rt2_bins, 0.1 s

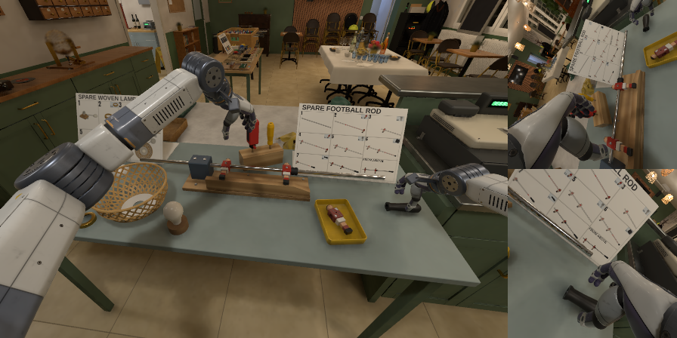R 670 -495 62, 7 -1 -100, 99 -8 7, 58, tips 15 7 125, 23 80 125, 6 81 126, -10 41 66, -22 39 59. L 720 72 282, 20 16 -97, -63 78 0, 68, tips 16 -5 125, 21 -88 125, 5 -88 126, -12 -89 122, -27 -90 109. Base. Head 2 38. Camera 136 3 595, 79 3 -62, 4 -100 0

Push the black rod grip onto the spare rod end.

0 128 128 128 128 128 128 126 128 127 128 128 128 128 128 128 128 128 128 128 128 128 128 128 128 128 128 128 128 74 128 128 128 128 128 128 128 128 128 128 128 128 128 128 128 128 128 128 128 128
